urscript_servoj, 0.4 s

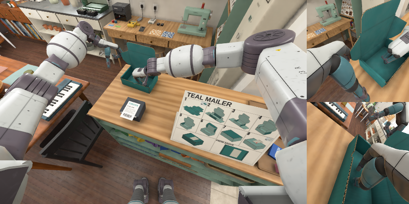R joints 93 23 -113 92 45 -31 37, 712 94 26, 21 -4 -98, 54 84 8, 12, tips 22 35 153, 23 81 155, 8 55 93. L joints 70 34 -46 56 91 -80 -31, 811 261 130, -33 -21 -92, -67 74 7, 86, tips 22 14 152, 20 -130 152, 8 -54 93. Torso joints 558. Base. Head 0 56. Camera 110 0 647, 56 0 -83, 0 -100 0
servoj([1.6196, 0.4082, -1.9638, 1.6031, 0.7887, -0.5486, 0.6519]) # right
rq_move(228) # right
set_thumb([0.022, 0.035, 0.153]) # right
set_index([0.023, 0.081, 0.155]) # right
set_middle([0.008, 0.055, 0.093]) # right
servoj([1.2182, 0.5911, -0.8094, 0.9689, 1.5906, -1.4007, -0.5333]) # left
rq_move(71) # left
set_thumb([0.022, 0.014, 0.152]) # left
set_index([0.020, -0.130, 0.152]) # left
set_middle([0.008, -0.054, 0.093]) # left
set_torso([0.558])
set_base([0.000, 0.000, 0.0000])
set_head([-0.0002, 0.9775])

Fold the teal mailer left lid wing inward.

servoj([1.5864, 0.4161, -1.9510, 1.5923, 0.7370, -0.5305, 0.6722]) # right
rq_move(211) # right
set_thumb([0.031, 0.027, 0.155]) # right
servoj([1.0317, 0.7107, -0.7071, 1.2727, 1.6425, -1.2106, -0.5418]) # left
rq_move(73) # left
set_thumb([0.021, 0.013, 0.151]) # left
set_index([0.023, -0.129, 0.153]) # left
set_middle([0.008, -0.054, 0.094]) # left
set_torso([0.556])
set_head([0.0003, 0.9761])
